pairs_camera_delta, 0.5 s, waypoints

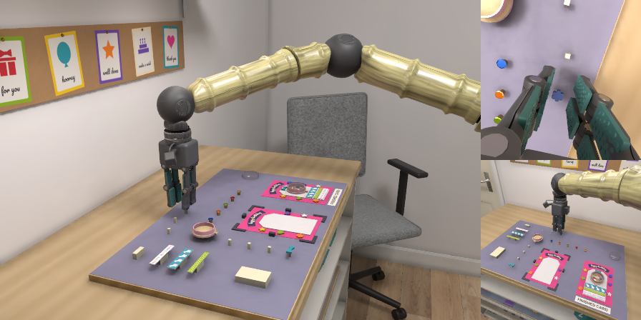R -144 93 1098, 2 95 31, -91 -12 40, 27. Camera 498, -1 -95 -31

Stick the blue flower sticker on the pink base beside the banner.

position x=+0 y=+16 z=+6 rotation rx=+0.0 ry=+0.5 rz=+0.2
